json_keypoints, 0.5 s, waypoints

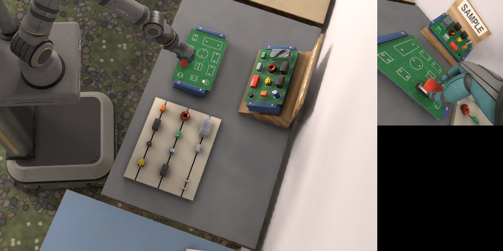R 542 11 72, 0 0 -100, 92 -39 0, 7, tips 13 25 104, 13 53 105, 6 37 53. Base. Camera 437 -818 1687, 6 34 -94, 100 -6 4
{"arm": {"points": [542.6, 10.7, 191.6, 529.8, 16.3, 71.6, 554.9, 5.7, 71.5], "thumb": [12.8, 25.3, 104.3], "index": [12.7, 53.1, 105.4], "middle": [5.6, 37.1, 53.5]}, "base": [0.0, 0.0, 0.000]}

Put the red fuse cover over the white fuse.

{"arm": {"points": [545.1, 19.3, 179.2, 535.9, 23.7, 59.3, 554.3, 15.9, 59.2], "thumb": [13.7, 34.6, 101.3], "index": [14.8, 44.2, 102.2], "middle": [5.5, 37.1, 53.4]}, "base": [0.1, 0.1, 0.000]}
